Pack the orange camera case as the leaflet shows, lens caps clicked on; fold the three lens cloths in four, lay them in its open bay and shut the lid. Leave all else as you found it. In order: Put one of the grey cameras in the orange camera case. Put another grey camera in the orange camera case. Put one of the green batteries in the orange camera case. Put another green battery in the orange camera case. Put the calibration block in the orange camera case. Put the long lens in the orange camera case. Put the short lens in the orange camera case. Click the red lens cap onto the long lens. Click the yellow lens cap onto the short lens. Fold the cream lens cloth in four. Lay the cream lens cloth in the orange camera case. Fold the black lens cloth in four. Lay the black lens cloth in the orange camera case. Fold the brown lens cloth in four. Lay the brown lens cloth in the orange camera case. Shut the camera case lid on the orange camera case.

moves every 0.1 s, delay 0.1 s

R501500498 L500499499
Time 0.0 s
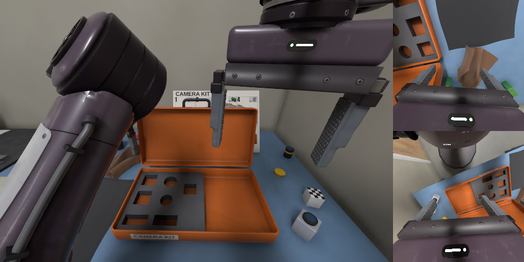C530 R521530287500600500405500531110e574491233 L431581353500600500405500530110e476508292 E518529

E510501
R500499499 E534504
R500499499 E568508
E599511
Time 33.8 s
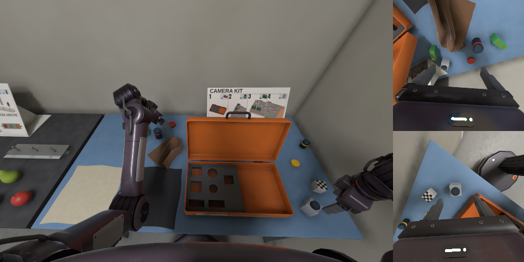C549 R613632283500600500420500440076e626537214 L455621366524591535418500557110e450617272 E500549

R499505499500500500497
R500512500500500500493
R501519502
R502523503500500500490
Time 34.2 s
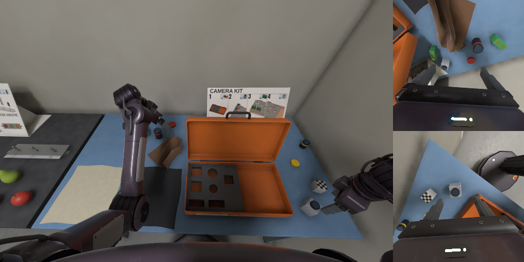C549 R613636283500600500420500440076e627538217 L455621366524591535418500557110e450617272 E500549

R502526504
R501526503
R500525501
R500523500
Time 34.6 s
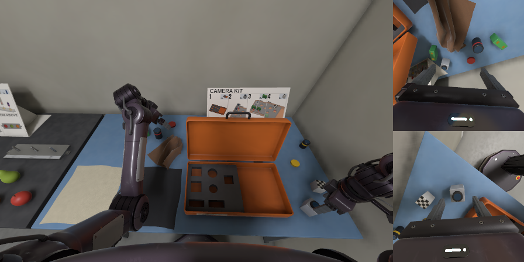C549 R614646285500600499420499440066e628541221 L455621366524591535418500557110e450617272 E500549

R499521499
R499519499
R499515499
R499510499
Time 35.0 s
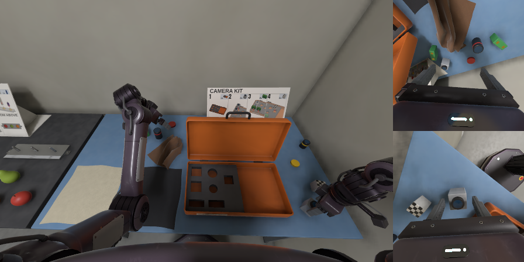C549 R614656285500600500420499440066e629544226 L455621366524591535418500557110e450617272 E500549

R499504500
hold
hold
R499499498500500500460
R499499498500500500460
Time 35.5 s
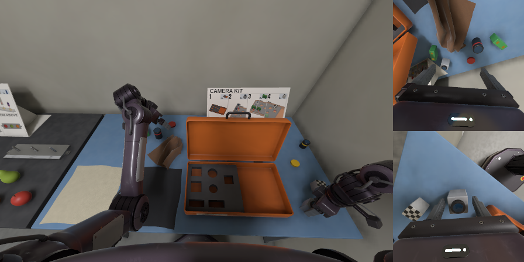C549 R614659285500600500420500440066e629546227 L455621366524591535418500557110e450617272 E500549

R499499499500500499460
hold
hold
R499499499500500500460
R499499499500500500460
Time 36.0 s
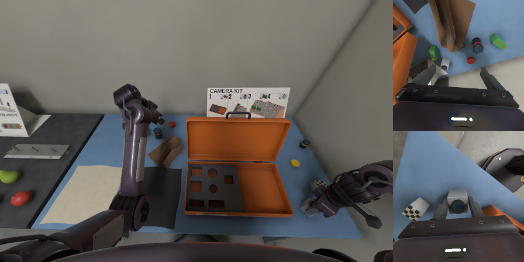C549 R614659285500600500420500440044e629546227 L455621366524591535418500557110e450617272 E500549

R499499499501500500490
R499499499501500500490
R499499499500500500490
hold
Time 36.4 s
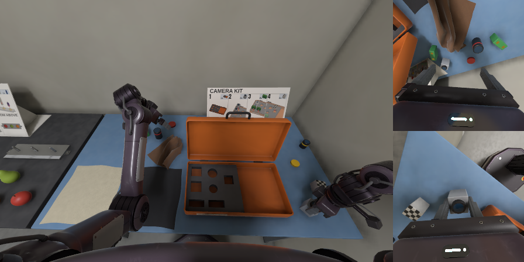C549 R614659285500600500420501440044e629545227 L455621366524591535418500557110e450617272 E500549

hold
hold
hold
R499492499
R499483499
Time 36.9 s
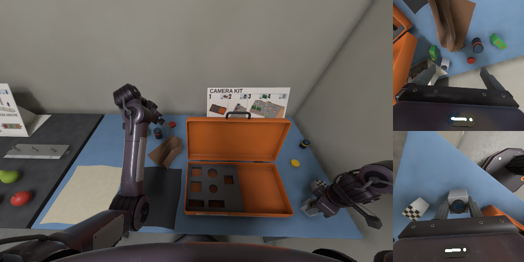C549 R614659285500600500420500440044e629545227 L455621366524591535418500557110e450617272 E500549

R499473499
R498467499
R492466500500499500500
R484469502500497500500
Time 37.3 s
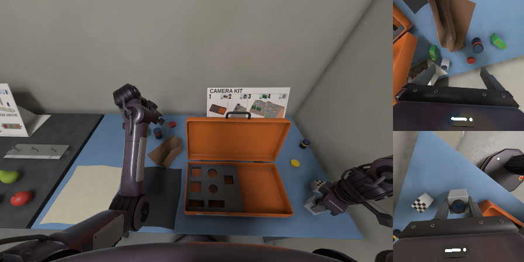C549 R614647285500600500420500440044e628541222 L455621366524591535418500557110e450617272 E500549

R472478505500494500500
R461488506500491500500
R455495507500489500500
R453498508500489500500
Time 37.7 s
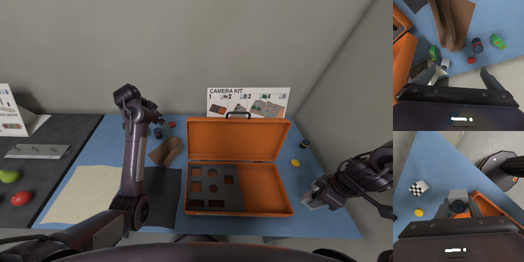C549 R602639287500600500426500433044e629543224 L455621366524591535418500557110e450617272 E500549

R452498508500490500500
R453498507500490500500
R465499505500492501500
R478499503500495501500e498512522
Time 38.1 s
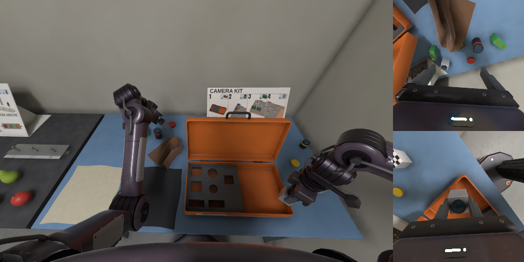C549 R582639291500600500438500422044e630555239 L455621366524591535418500557110e450617272 E500549

R484498501500497500500e498503520
R485498501500497500500e497497521
R484499501500496500500e496497521 Le497500503
R483499502500496500500e495499522
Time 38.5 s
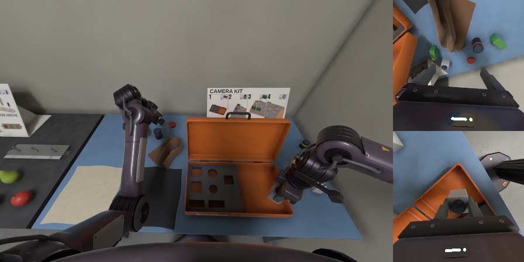C549 R574639292500600500443500418044e629557247 L455622366524591535418500557110e450618272 E500549

R472498504500494500500e492498533
R459498506500491500500e483496550
R452498508501490500500e475490559
R450498508500490500500e468482558 Le501499501
